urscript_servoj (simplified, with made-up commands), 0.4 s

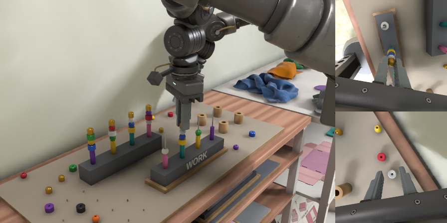R joints 90 8 -110 59 -48 16 -100, 675 -27 56, 15 40 -91, 94 -35 0, 33. L joints 122 39 -125 130 -64 10 -120, 420 276 151, 0 0 -100, 90 -43 0, 14. Torso joints 699. Base. Camera -70 906 521, 60 -70 -39, -76 -65 0
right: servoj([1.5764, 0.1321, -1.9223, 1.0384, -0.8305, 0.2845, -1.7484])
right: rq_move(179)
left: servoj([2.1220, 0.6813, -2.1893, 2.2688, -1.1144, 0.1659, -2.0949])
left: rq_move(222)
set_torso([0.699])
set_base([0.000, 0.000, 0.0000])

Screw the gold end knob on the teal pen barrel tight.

left: servoj([2.1228, 0.6808, -2.1910, 2.2650, -1.1132, 0.1706, -2.7874])
left: rq_move(188)
set_base([0.000, 0.000, -0.0003])
